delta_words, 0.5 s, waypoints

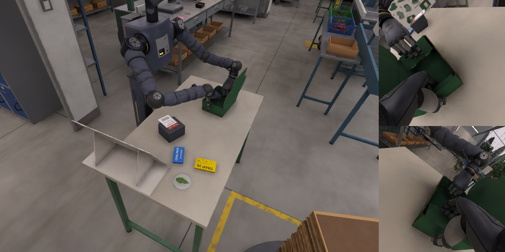R 186 864 1168, 6 100 8, 54 -10 84, 59, tips 15 11 125, 21 84 126, 4 86 126, -12 82 122, -27 83 109. L 307 897 1345, 10 98 16, 58 -18 79, 3, tips 13 -41 123, 16 -59 123, 4 -59 121, -13 -57 120, -28 -86 110. Base. Camera 1721, 3 68 74, 100 -4 0

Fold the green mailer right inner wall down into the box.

R down 20 near 14 tipnear 2 ccw 4 tipleft 2 close 6t500507500i500501500m500499499r500498500l500490500 L right 1 down 6 tipaway 0 close 3t506464479i504522490m500504499r501503499l500499500 B500500500
